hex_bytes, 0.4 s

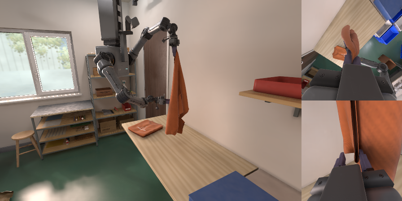R 196 392 1327, 99 11 -2, -2 0 -100, 44. L 206 -31 1293, 11 98 -13, -55 -5 -83, 7. Base. Camera 1587, 0 27 96, 100 2 0

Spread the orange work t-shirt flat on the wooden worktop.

807809820800800800888800800800800800800FFF800800800
